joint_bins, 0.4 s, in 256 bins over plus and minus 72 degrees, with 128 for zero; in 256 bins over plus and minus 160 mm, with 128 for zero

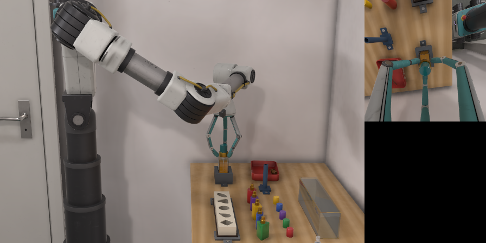R joints 54 9 -65 77 -129 97 104, 500 89 105, 0 0 -100, -69 72 0, 36, tips 0 -24 199, 21 12 199, -21 12 199. Torso joints 498. Base. Camera 154 -1586 684, 11 96 -26, 99 -12 0

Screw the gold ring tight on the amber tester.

135 130 117 128 138 121 49 57 128 126 129 128 129 129 127 129 129 127 128 128 128
